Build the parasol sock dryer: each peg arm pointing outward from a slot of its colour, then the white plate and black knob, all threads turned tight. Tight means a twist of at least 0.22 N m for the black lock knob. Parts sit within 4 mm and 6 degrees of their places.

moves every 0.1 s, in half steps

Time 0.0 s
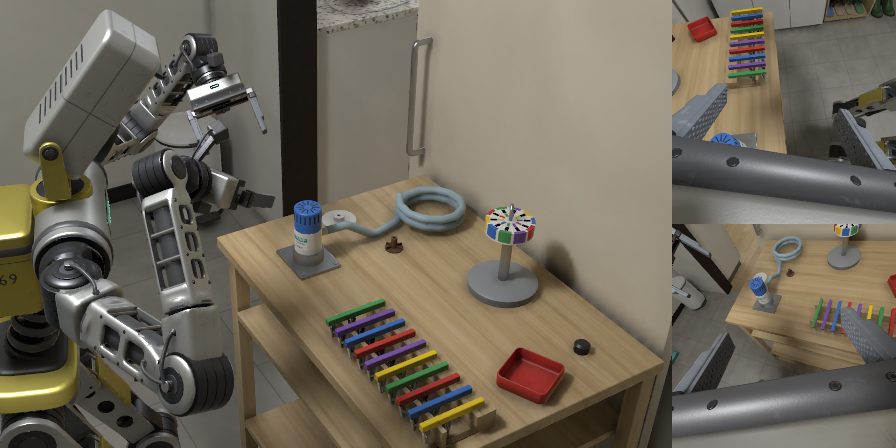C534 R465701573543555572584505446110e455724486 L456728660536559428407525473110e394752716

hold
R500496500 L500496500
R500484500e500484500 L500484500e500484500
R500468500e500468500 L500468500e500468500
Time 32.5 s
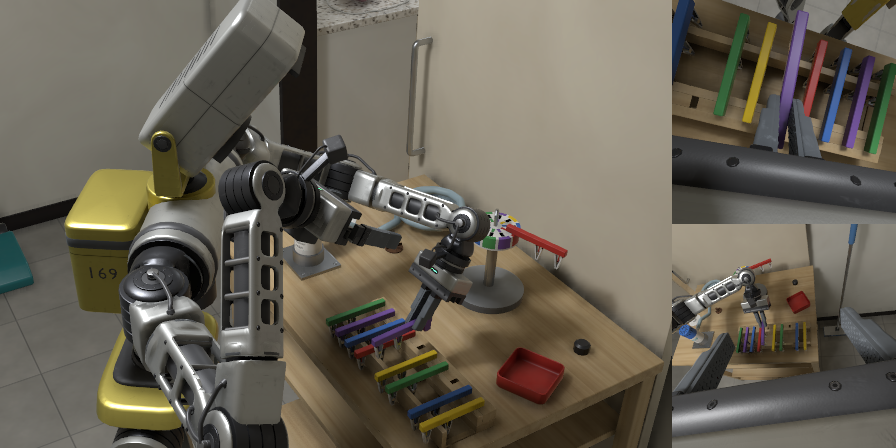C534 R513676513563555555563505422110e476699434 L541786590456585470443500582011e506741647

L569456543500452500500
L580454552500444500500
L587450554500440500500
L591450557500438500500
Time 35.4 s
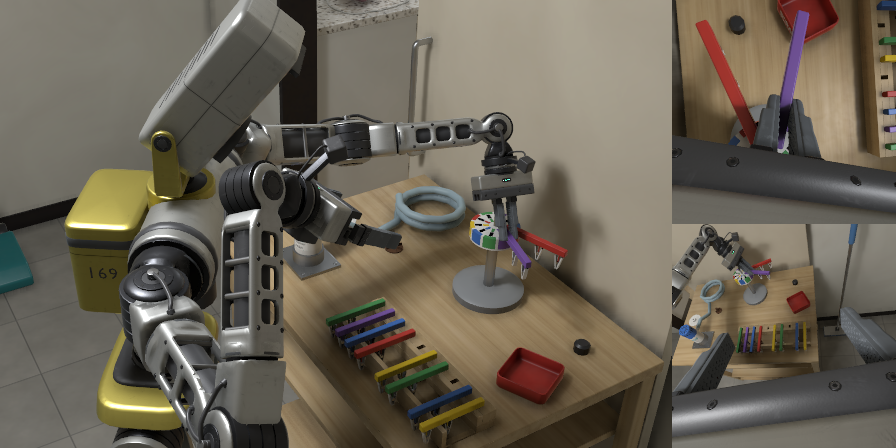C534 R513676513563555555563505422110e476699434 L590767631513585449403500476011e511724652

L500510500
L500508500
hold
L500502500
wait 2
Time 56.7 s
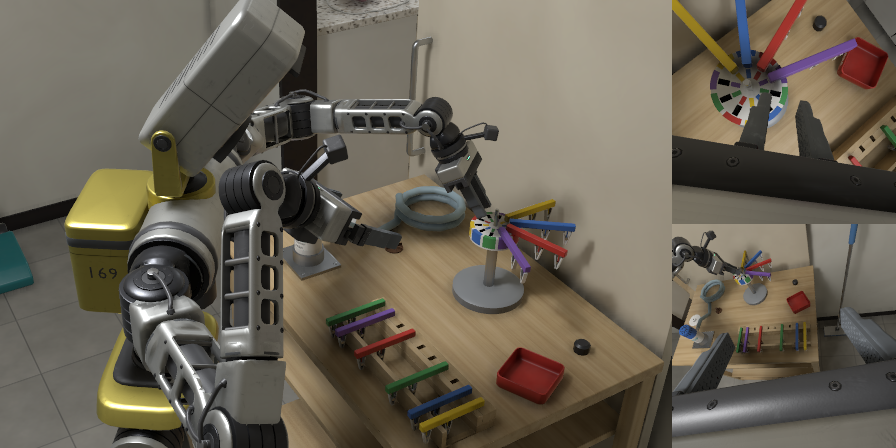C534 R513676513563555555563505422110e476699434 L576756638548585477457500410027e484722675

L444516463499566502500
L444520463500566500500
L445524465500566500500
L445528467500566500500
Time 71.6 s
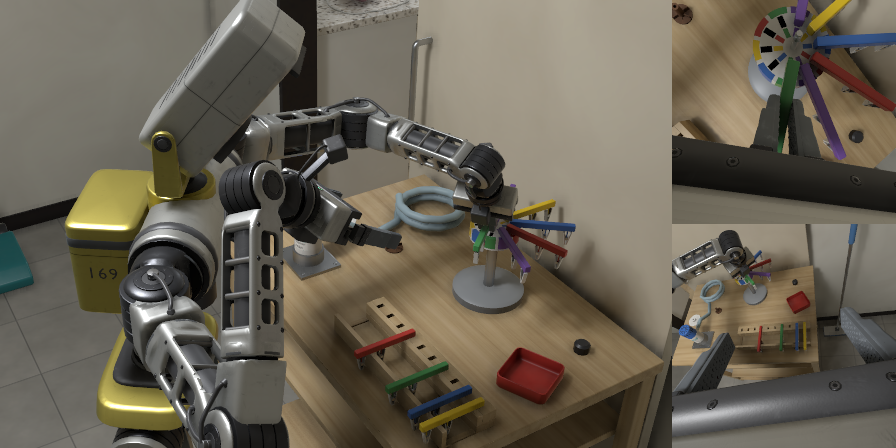C534 R513676513563555555563505422110e476699434 L579759630519587546593500462011e513714652

L507524512
hold
hold
hold
L500502500
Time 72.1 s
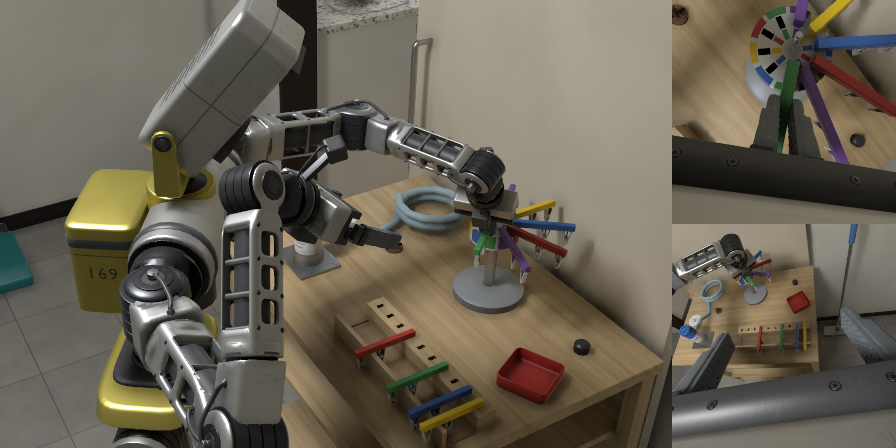C534 R513676513563555555563505422110e476699434 L579761631519587546592500462011e513715652

L502506501
L502510501500498500500
L502510499
L500510500
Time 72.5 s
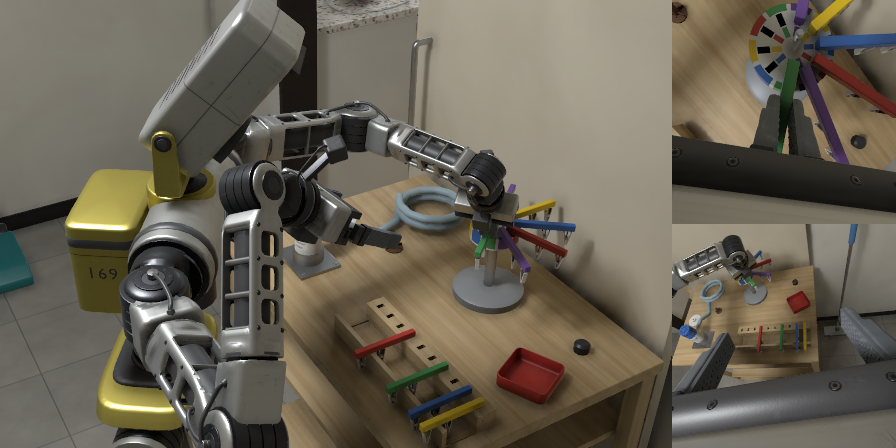C534 R513676513563555555563505422110e476699434 L579763631519587546593500463011e513716652

L500512500
L500512500
L500512500
L500512500
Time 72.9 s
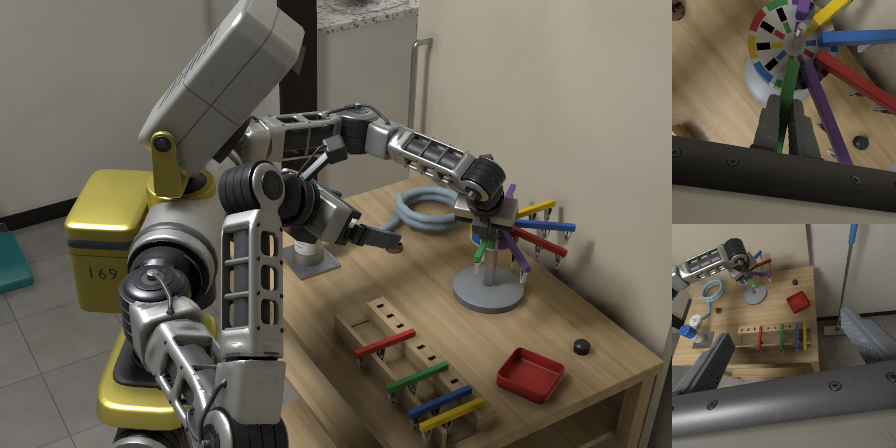C534 R513676513563555555563505422110e476699434 L579765631519587546593500463011e513717652

L500510500
L500510500
L500510500
L500510500
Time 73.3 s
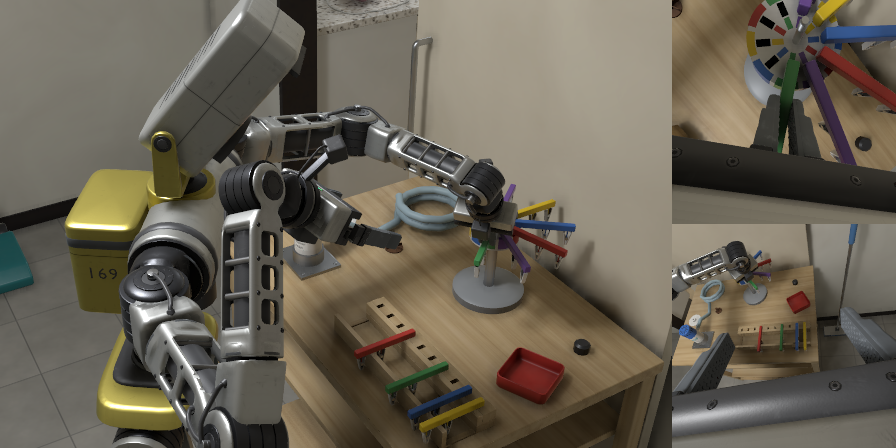C534 R513676513563555555563505422110e476699434 L579767631519587546593500463011e513718652

L500508500
L500506500
hold
hold
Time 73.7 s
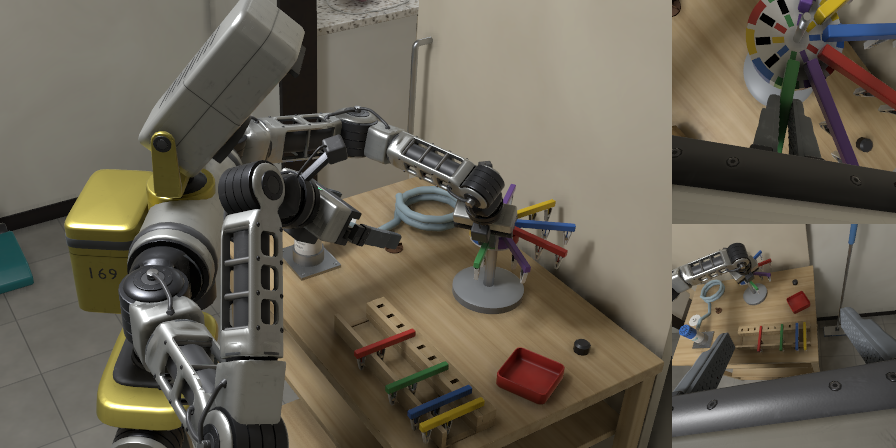C534 R513676513563555555563505422110e476699434 L579768631519586546593500463011e513718651

L500504500499500502510
hold
L500502500500500500500
hold
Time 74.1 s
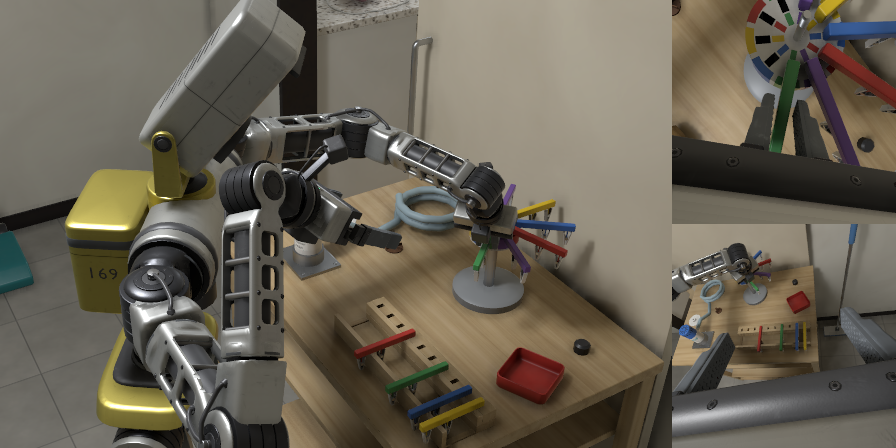C534 R513676513563555555563505422110e476699434 L579769631519587546593500463021e513718651

L499496502
L499484502
L501468498
L500448494500504500500
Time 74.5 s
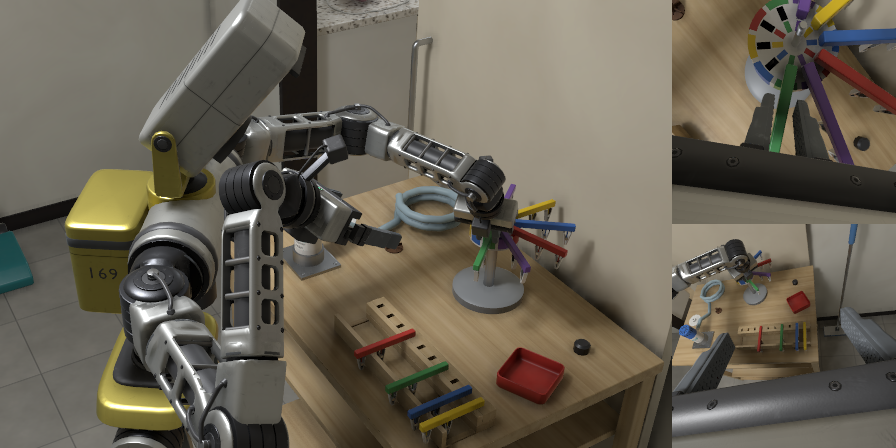C534 R513676513563555555563505422110e476699434 L579764631519587546593500462021e513717652

L494438482500508500506
L488452460502520499500
L480474433504532499500
L472492410505542497500e510494486
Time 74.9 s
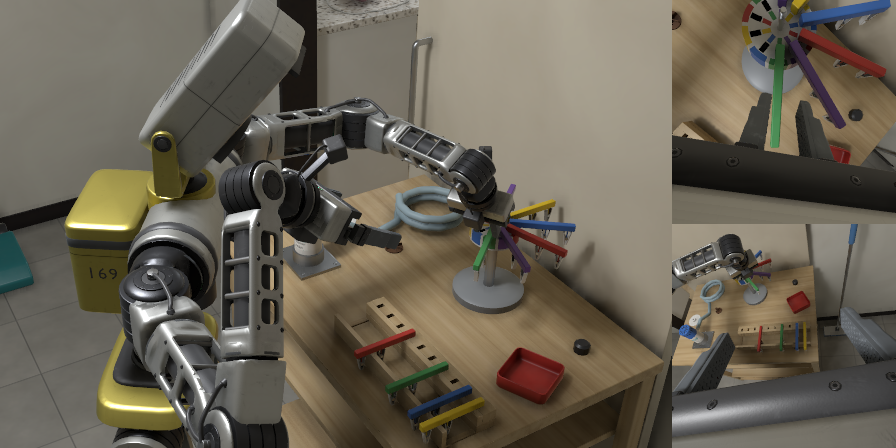C534 R513676513563555555563505422110e476699434 L576755620528585544584500446027e514714651

L468504394505546497500
L465520390505544497500
L464536391503536497500
L465548396501526498500
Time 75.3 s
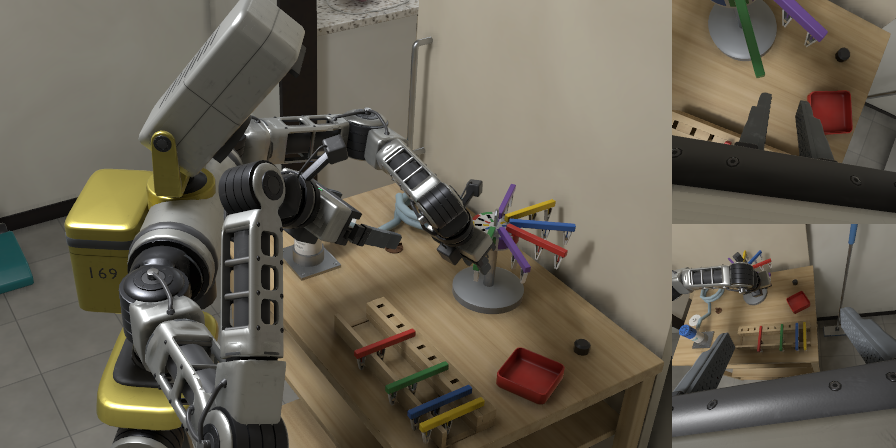C534 R513676513563555555563505422110e476699434 L569760596543583536564500423027e517716645

L466558400501520498500e522520440
L467566405502516499500e522516433
L468570409500512500500e517526428
L467574411500510500500e511534426
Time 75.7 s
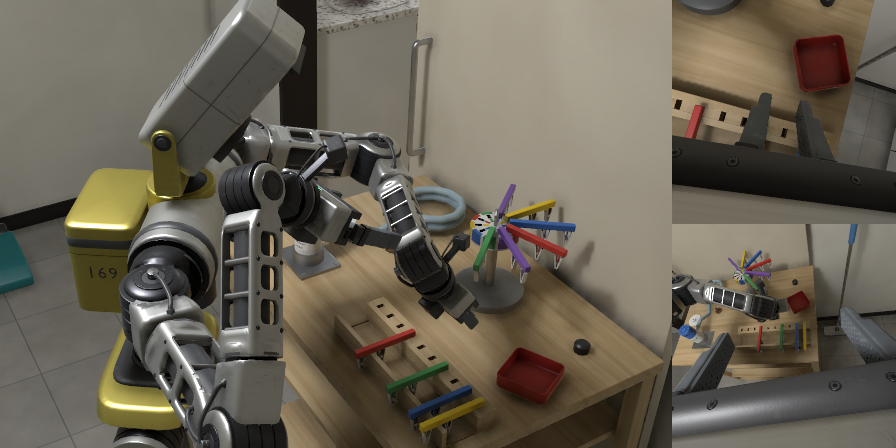C534 R513676513563555555563505422110e476699433 L562775575547583532555501417027e522721631

L467572413501510498500e506536423
L470566418500508500500e505520425
L475556429500508500500e501514432
L482538450
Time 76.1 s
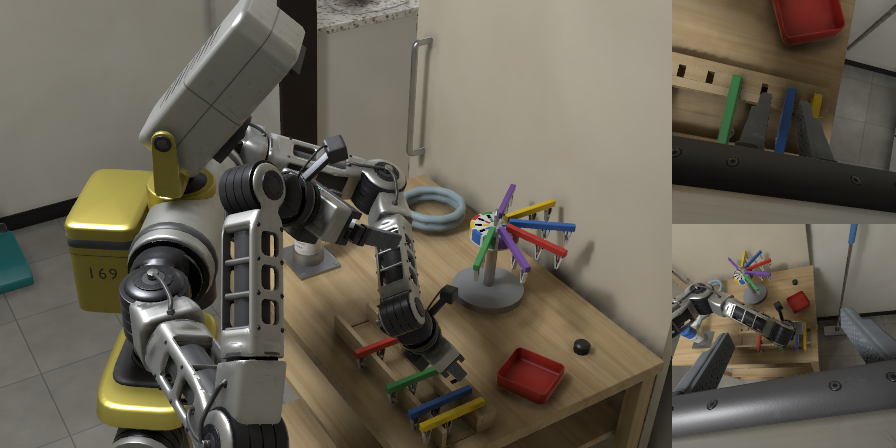C534 R513676513563555555563505422110e476699434 L556788559549582529550501413027e523726614

L489524470498504499500
L495510486
hold
hold
L501502502
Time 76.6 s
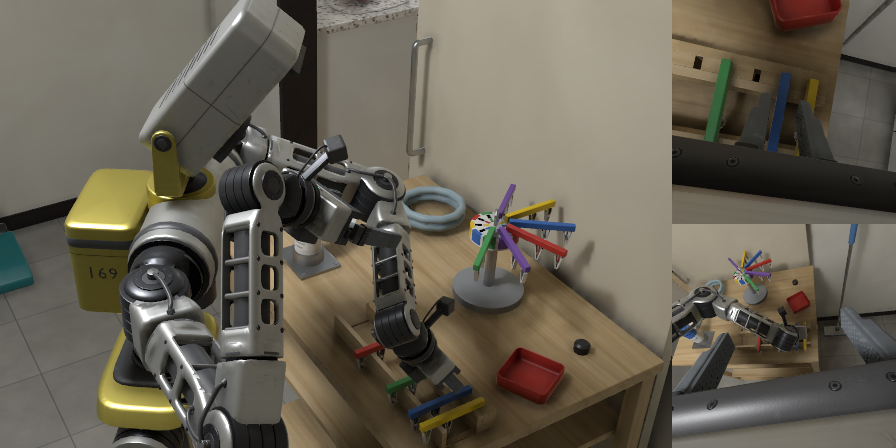C534 R513676513563555555563505422110e476699434 L555790556550582528549500413027e523728610

L501510502
L499524502
L500538500
L500544500
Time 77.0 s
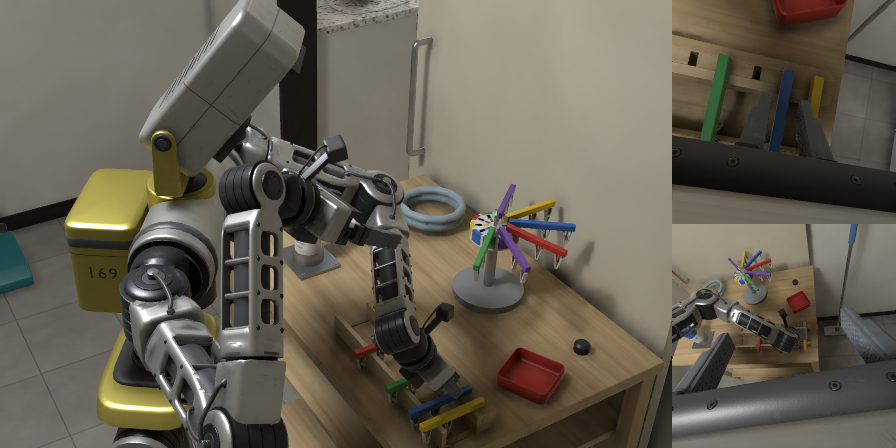C534 R513676513563555555563505422110e476699434 L555795556550582528549500413027e522731610

L501536502
L500524500500500500473
L500512500
hold
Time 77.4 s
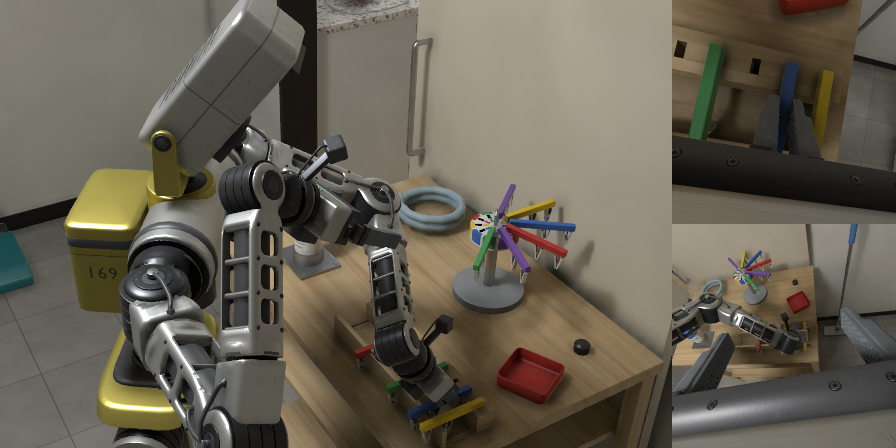C534 R513676513563555555563505422110e476699434 L555801556550582528549500413011e521733609

hold
L500502500
L500490500
L500474500
L501444502
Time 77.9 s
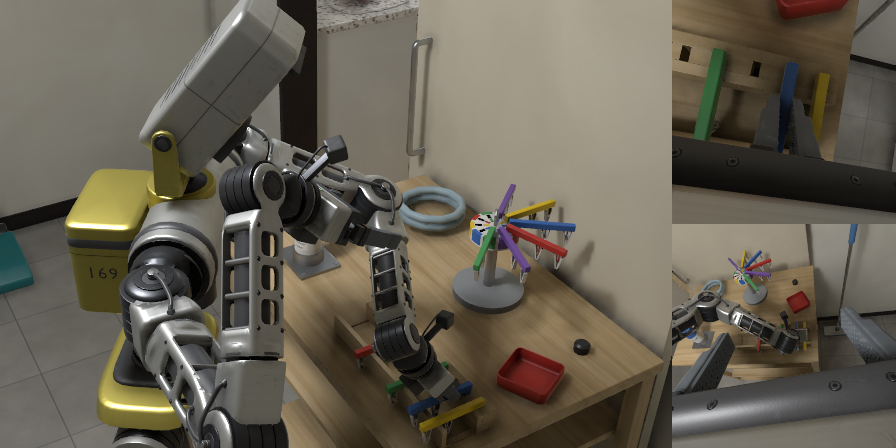C534 R513676513563555555563505422110e476699434 L555797556550582528549500413011e521732610

L500424508
L503418528
L507422551
L510424573500498500500
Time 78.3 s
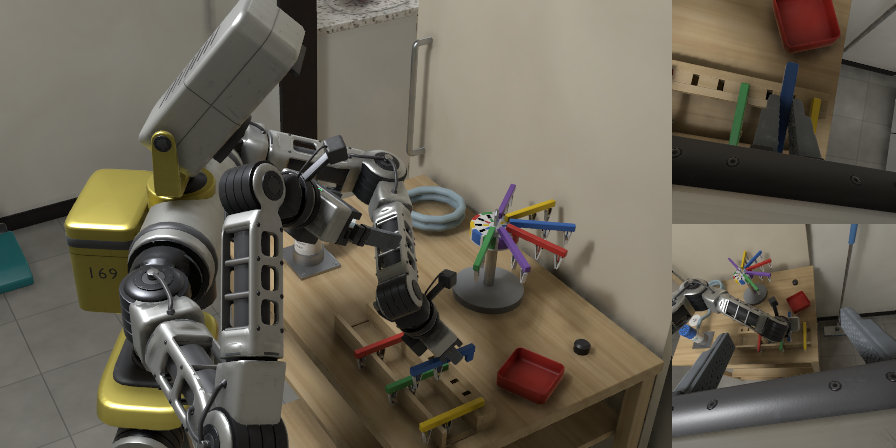C534 R513676513563555555563505422110e476699434 L556779564550582528549500413011e524724618

L511422584
L513422586
L514424588e484446587
L513430592502498501500
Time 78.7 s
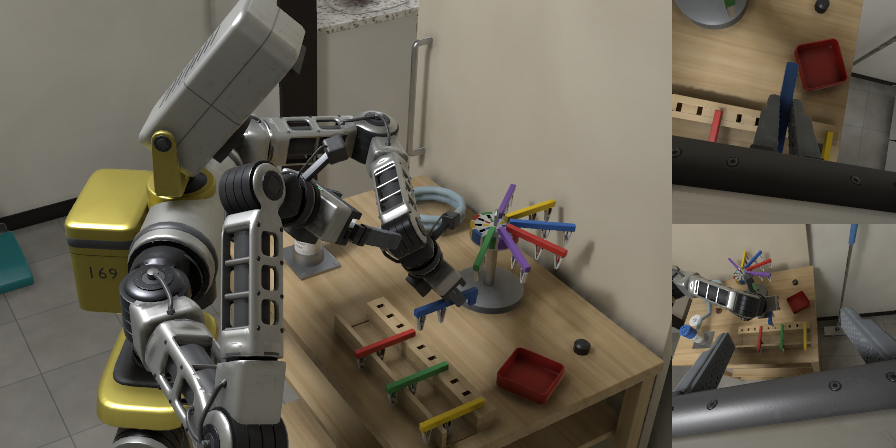C534 R513676513563555555563505422110e476699434 L559762584550582528549500413011e521713637

L514438599
L514454605500498500500
L516468612500498500500
L516486614500498500500
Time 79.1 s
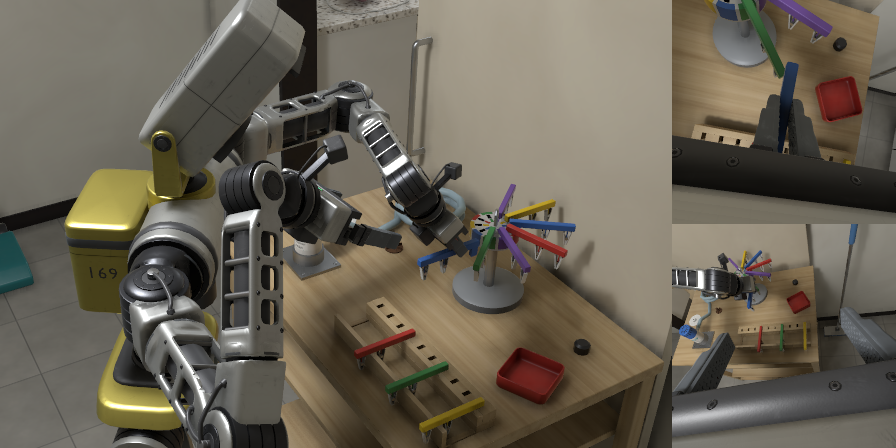C534 R513676513563555555563505422110e476699434 L562753607549582529551500414011e511707657

L515500616500498500500
L518512612502496501500
L520516606e439494552
L527522586501498498500
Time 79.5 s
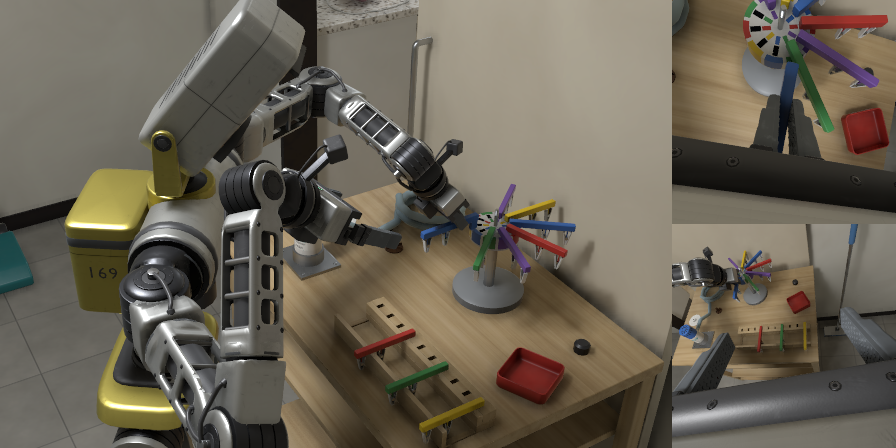C534 R513676513563555555563505422110e476699434 L565756631548582530552500415011e496706671

L533526562
L530524537
L524518521
L513508507
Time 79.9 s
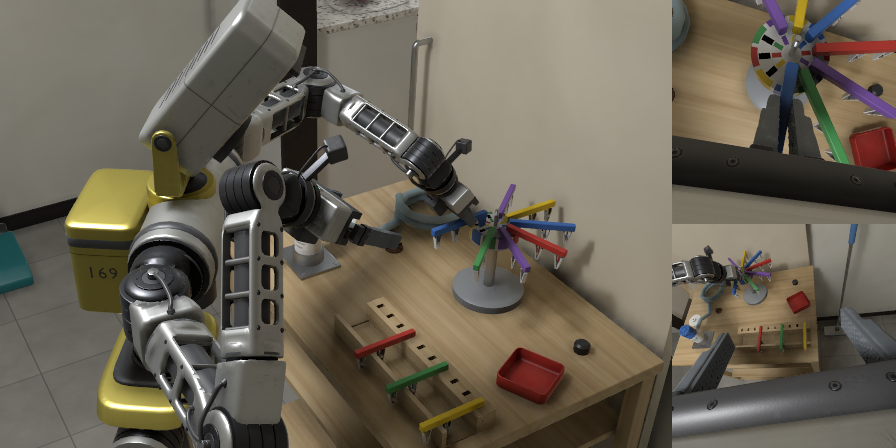C534 R513676513563555555563505422110e476699434 L571760639549582530553500415011e493707673

L504502501
L500500500
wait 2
L500504500
L502510499499500502500
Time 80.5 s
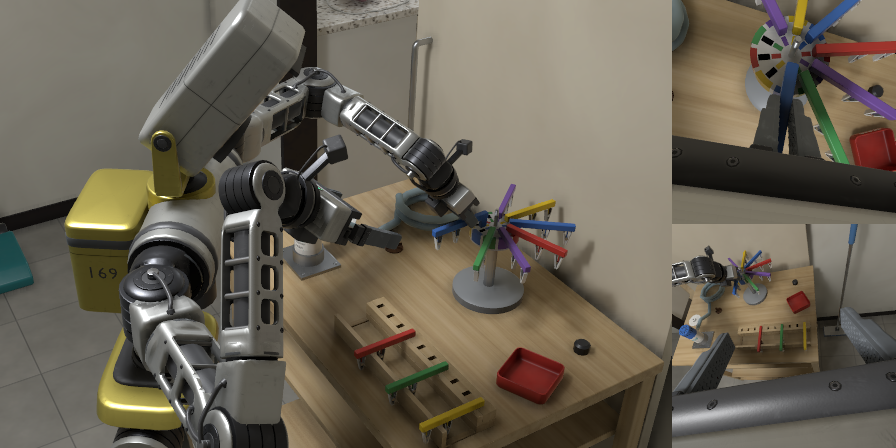C534 R513676513563555555563505422110e476699434 L571761639549582530553500415011e493707673

L502512499
L501512498
L500510500
L500510500
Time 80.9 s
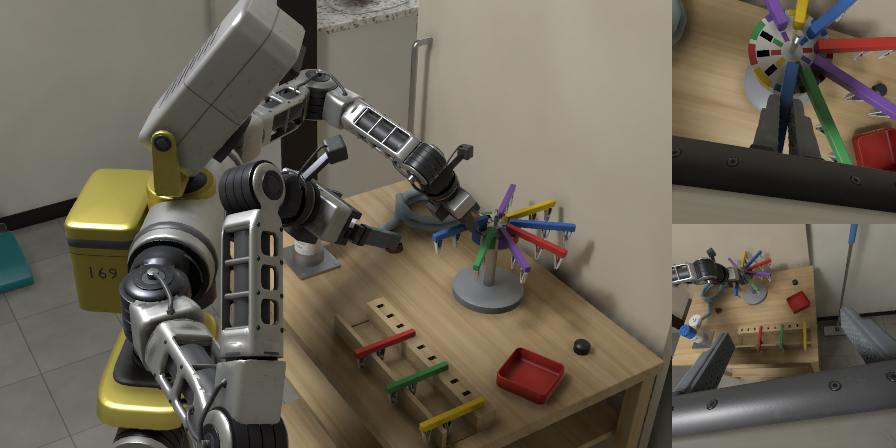C534 R513676513563555555563505422110e476699434 L571764639548582530553500415011e494708672

L500512500
L500512500
L500512500
L500510500
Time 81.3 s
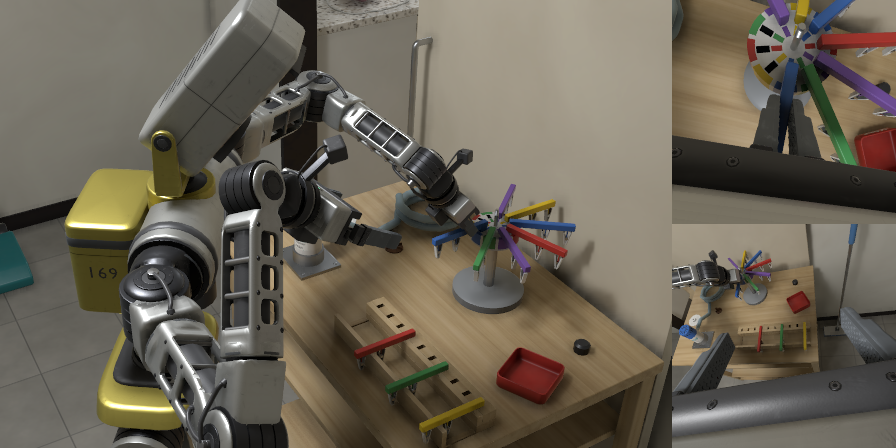C534 R513676513563555555563505422110e476699434 L571766639548582530553500415011e494709672

L500510500
L500510500
L500508500
L500506500
